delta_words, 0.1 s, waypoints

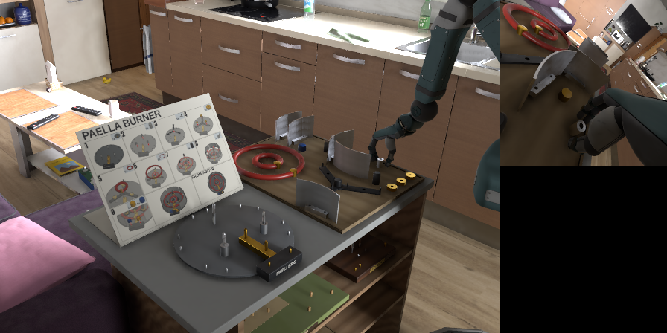R 429 718 1429, 0 100 0, -57 0 82, 36, tips 15 22 125, 24 72 126, 6 73 126. Base. Camera 751, 0 46 89, 100 -1 0

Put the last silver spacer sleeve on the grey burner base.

R right 1 tipaway 0 close 3t500504500i499497500m500497500 B500500500
